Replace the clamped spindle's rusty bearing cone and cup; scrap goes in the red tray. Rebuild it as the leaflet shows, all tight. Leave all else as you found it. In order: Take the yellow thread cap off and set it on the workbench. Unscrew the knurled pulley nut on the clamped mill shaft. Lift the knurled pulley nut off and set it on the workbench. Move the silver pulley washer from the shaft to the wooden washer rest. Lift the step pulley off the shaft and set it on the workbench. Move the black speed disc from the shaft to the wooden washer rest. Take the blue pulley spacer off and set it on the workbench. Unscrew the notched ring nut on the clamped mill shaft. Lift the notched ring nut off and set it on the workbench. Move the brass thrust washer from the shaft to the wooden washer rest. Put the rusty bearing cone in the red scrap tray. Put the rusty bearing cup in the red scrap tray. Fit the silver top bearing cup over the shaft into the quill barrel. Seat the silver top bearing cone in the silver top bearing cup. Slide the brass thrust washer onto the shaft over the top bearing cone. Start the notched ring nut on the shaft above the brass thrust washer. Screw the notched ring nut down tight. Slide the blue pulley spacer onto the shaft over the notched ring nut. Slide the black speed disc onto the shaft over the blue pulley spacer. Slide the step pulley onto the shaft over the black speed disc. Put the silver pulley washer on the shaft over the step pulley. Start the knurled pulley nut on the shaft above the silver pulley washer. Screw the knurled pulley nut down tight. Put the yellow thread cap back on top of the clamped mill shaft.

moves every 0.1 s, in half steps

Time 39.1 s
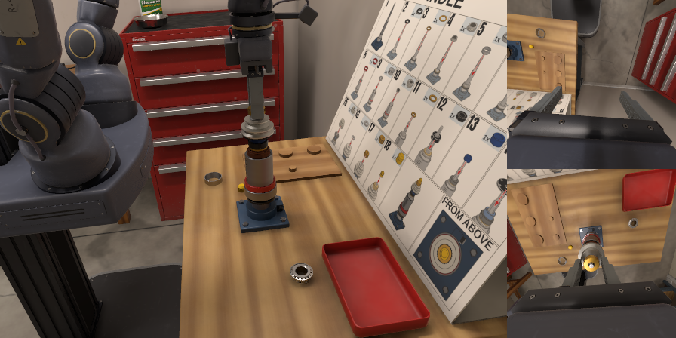C531 R497563402500600500505500400037e433476366 L493538505500600500486500599110e416474521

R498498501500586500500
R498498501499606498500
R498498501499608498500
R498498501500610500500
R497500499500610500500
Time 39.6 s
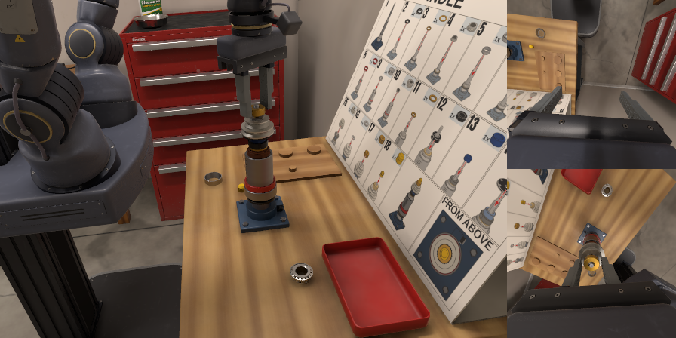C531 R497563402500600500420500440037e433475368 L493538505500600500486500599110e416474521

R497500499500610500500
R498498501500610500500
R498498501500608500500
R498500501500608500500
R497500499500608500500
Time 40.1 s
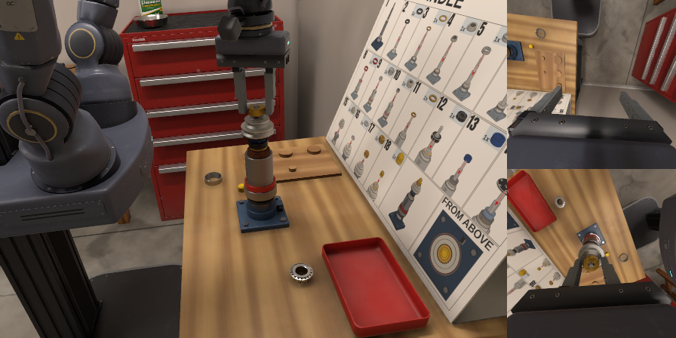C531 R497563402500600500407500537037e432475370 L493538505500600500486500599110e416474521

R497498499500610500500
R498498501500608500500
R498498501500608500500
R498498501500610500500
R497498499499610498500
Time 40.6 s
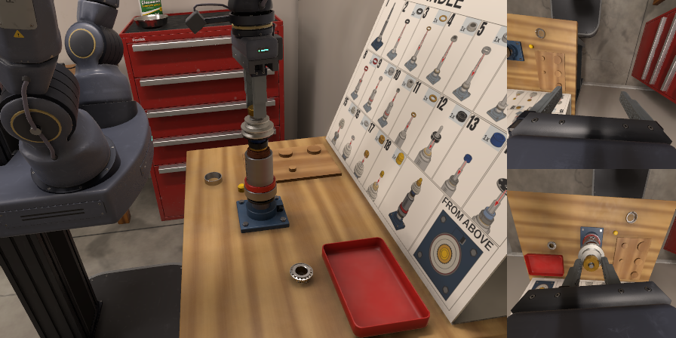C531 R497563402500600500483500598037e432474372 L493538505500600500486500599110e416474521

R497500499499608498500
R498500501500610500500
R498498501500608500500
R498498501500610500500
R498498501502610499500
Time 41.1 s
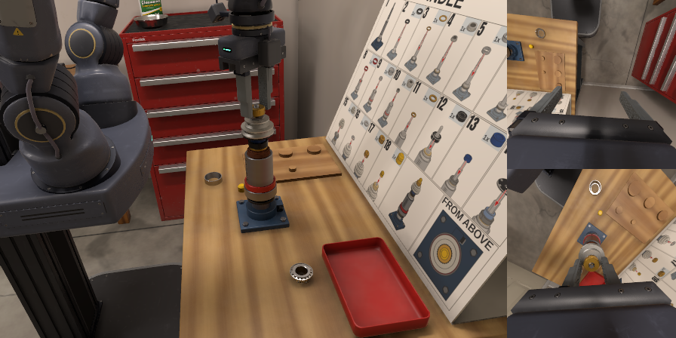C531 R497563402500600500575500566037e431473374 L493538505500600500486500599110e416474521

R497500499500608500500
R497498499500608500500
R498498501499608498500
R498498501499608498500
R497500499500610500500
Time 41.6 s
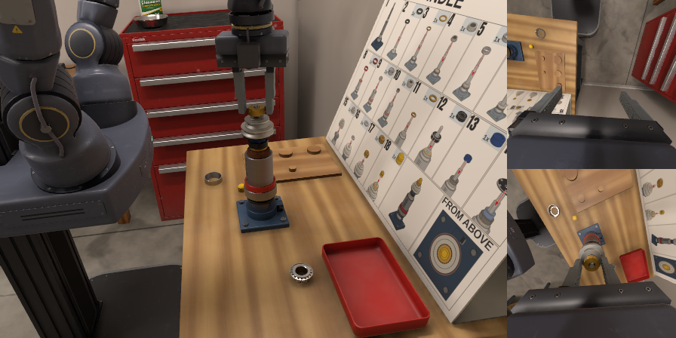C531 R497563402500600500596500472037e431472376 L493538505500600500486500599110e416474521

R497500499500610500500
R498498501500602500500
R498498501500564500500
R498498501499524498500
Re501502493
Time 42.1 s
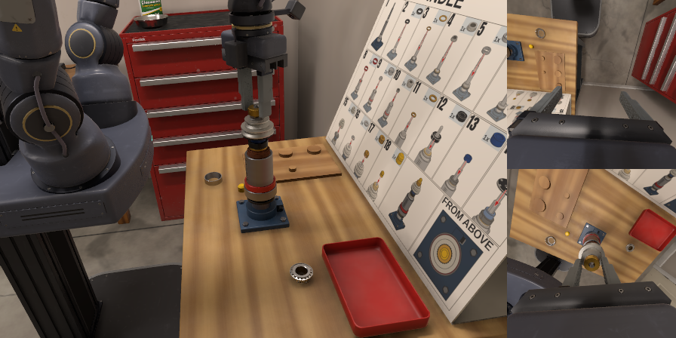C531 R497563402500600500564500423037e430472377 L493538505500600500486500599110e416474521

R497498499500500500463
hold
R498500501
hold
hold
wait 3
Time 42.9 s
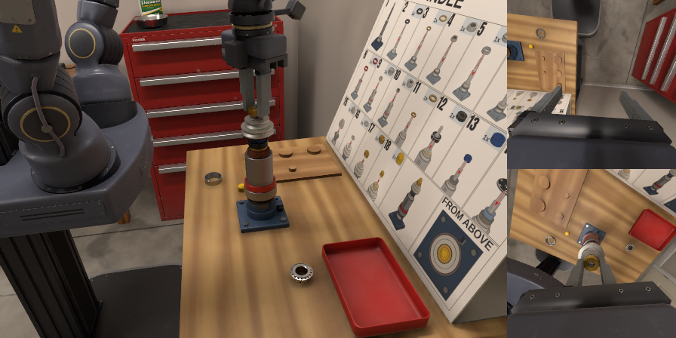C531 R497563402500600500563500423028e431472376 L493538505500600500486500599110e416474521

R498500501500458500500
R498500501500416500500
R498500501500398500500
R498500501500396500500
R498500501500396500500
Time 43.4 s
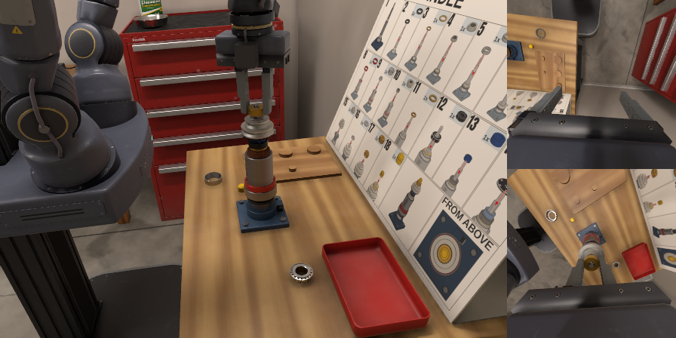C531 R497563402500600500598500479028e431473375 L493538505500600500486500599110e416474521

R496500501500396500500
R496500501500398500500
R496500501501398502500
R496500501501398502500
R496500501500396500500
